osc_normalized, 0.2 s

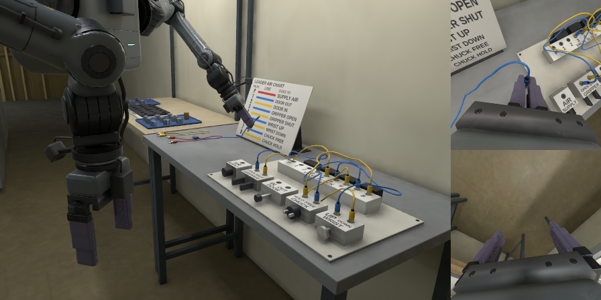R 261 -383 157, 0 0 -100, 0 100 0, 94. L 350 471 162, 60 4 -80, 7 -100 0, 11. Base. Camera 549 -805 456, -21 93 -30, 97 23 1

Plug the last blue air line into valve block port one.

[0.000, 0.000, 0.000, 0.000, 0.000, 0.000, -1.00, 0.262, -0.164, 0.028, 0.014, -0.178, -0.023, 1.00, 0.000, 0.000, 0.000]
